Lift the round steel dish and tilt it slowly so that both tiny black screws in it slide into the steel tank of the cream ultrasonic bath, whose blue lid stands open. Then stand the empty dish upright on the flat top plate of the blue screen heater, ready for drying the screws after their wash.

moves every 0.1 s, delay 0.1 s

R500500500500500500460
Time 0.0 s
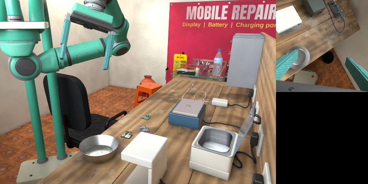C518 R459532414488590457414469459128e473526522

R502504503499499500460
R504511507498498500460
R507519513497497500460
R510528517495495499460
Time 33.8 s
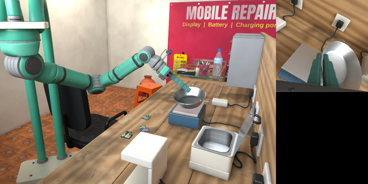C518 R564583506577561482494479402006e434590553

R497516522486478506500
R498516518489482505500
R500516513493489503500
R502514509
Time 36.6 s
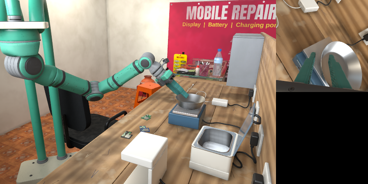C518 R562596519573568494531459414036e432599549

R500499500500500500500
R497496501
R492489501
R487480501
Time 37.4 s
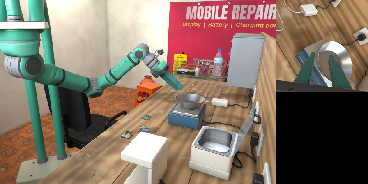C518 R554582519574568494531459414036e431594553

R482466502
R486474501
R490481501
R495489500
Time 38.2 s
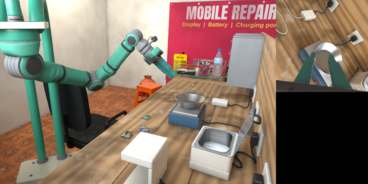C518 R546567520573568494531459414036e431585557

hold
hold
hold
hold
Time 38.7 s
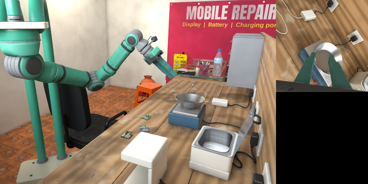C518 R546567520573568494531459414036e431585557

done
